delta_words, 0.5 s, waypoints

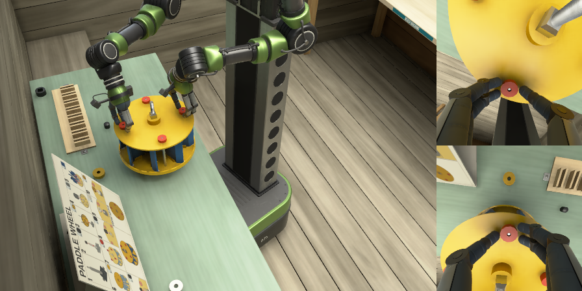R -308 1040 1125, -1 100 1, -57 -1 82, 30, tips 0 -25 145, 12 22 147, -12 22 146. L -122 1040 1194, 1 100 0, -67 1 74, 29, tips 0 25 145, 12 -21 146, -12 -21 147. Base. Camera 1230, 0 71 70, 100 1 0

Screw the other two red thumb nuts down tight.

R near 1 ccw 51 tipright 1 close 7t500504500i500497500m500498500 L left 1 near 1 ccw 48 tipleft 1 close 4t500499501i500501501m500502500 B500500500
